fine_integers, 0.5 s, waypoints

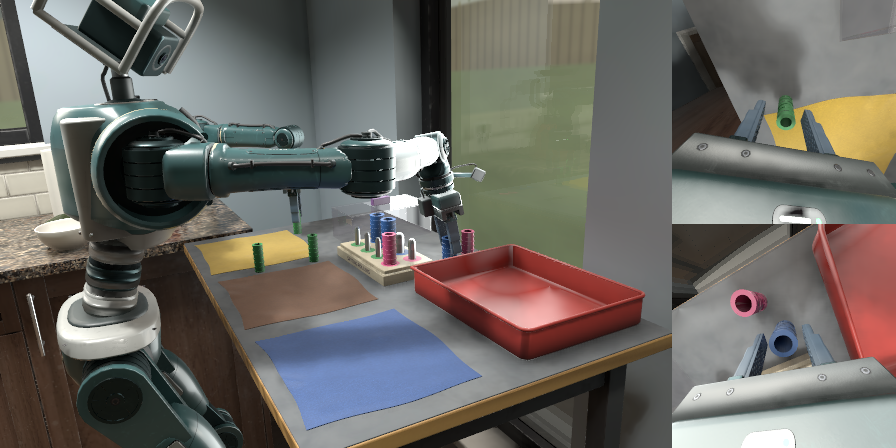R 617 -158 49, 20 -5 -98, -23 -97 0, 50. L 426 273 50, 1 0 -100, -43 -90 -1, 51. Base. Camera -12 -1052 406, 37 89 -27, 91 -40 -6
61721,-15769,4932,30820,-3531,3152,5031,42578,27306,4987,-30600,6902,-199,5095,0,0,0

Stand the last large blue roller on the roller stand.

61717,-15775,4923,30821,-3536,3151,4361,42577,27310,4988,-30600,6901,-199,5095,-7,-3,0
